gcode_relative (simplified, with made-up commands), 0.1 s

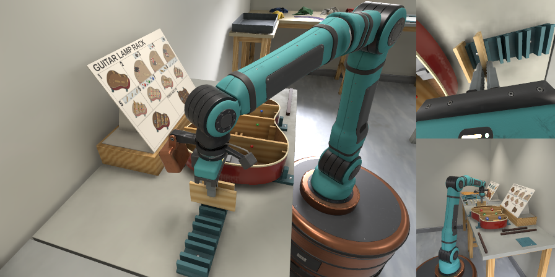R 630 384 91, 0 0 -100, 31 95 0, 7. Camera 635 788 549, 0 -80 -60, -100 1 -2

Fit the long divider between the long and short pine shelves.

G91 G1 X-4.1 Y-12.2 Z15.2 A0.0 B-0.1 C-4.0 S0.0
